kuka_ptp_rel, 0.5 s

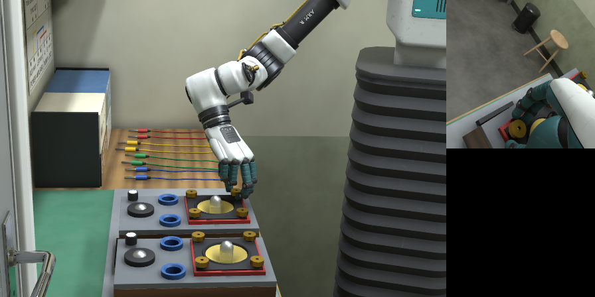R joints 8 40 95 67 -76 -48, 439 -368 131, 0 -1 -100, 64 77 -1, 28, tips 15 26 124, 23 69 125, 6 68 125, -10 40 66, -21 39 60. Torso joints 452. Base. Camera 1743 -95 697, -92 -21 -34, -24 97 4

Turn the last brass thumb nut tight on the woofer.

PTP_REL {A1 17.89, A2 -8.38, A3 -20.42, A4 -3.01, A5 -29.25, A6 -41.46}
GRIP(16.0)
SET_thumb({thumb_x 0.4, thumb_y 7.0, thumb_z 0.0})
SET_index({index_x 0.0, index_y -6.9, index_z 0.1})
SET_middle({middle_x 0.0, middle_y -4.6, middle_z 0.2})
